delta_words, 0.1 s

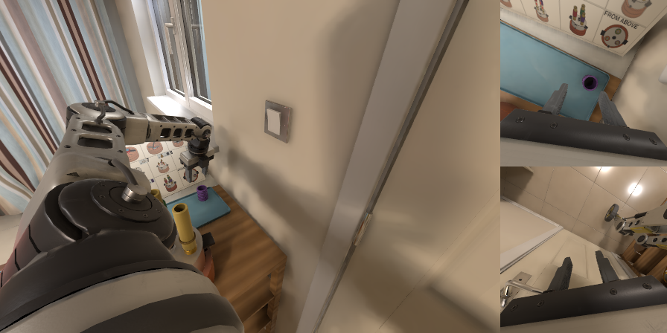R 387 298 -345, 0 100 0, -97 0 24, 44. L -204 438 626, -21 96 17, 66 1 75, 58. Base. Head 55 33. Camera 581, 0 54 84, 100 0 0

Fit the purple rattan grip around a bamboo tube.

R right 0 L right 3 down 32 away 26 tipaway 1 cw 9 B500500500
